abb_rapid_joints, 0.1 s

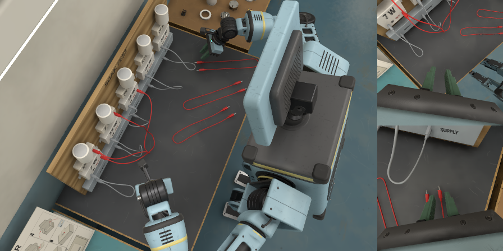R joints 39 65 -29 108 67 -60 -3, 491 -376 68, 42 25 -87, 51 -86 0, 24. L joints 127 78 -90 124 104 -84 -7, 402 317 298, 19 -24 -95, -81 -58 -1, 24. Torso joints 459. Base. Camera 219 489 1446, 13 -34 -93, -92 -39 1
T_ROB_R: MoveAbsJ [38.9,65.4,-28.9,107.9,67.1,-60.4,-3.2], vmax, fine, tool0;
T_ROB_R: g_MoveTo 24.0;
T_ROB_L: MoveAbsJ [127.5,77.7,-90.4,124.4,104.2,-83.8,-6.6], vmax, fine, tool0;
T_ROB_L: g_MoveTo 23.8;
Set_torso [459.5];
Set_base [0.0,0.0,0.0];

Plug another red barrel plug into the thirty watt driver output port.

T_ROB_R: MoveAbsJ [38.5,64.9,-29.2,107.4,66.3,-59.8,-3.3], vmax, fine, tool0;
Set_base [-0.1,0.0,0.0];
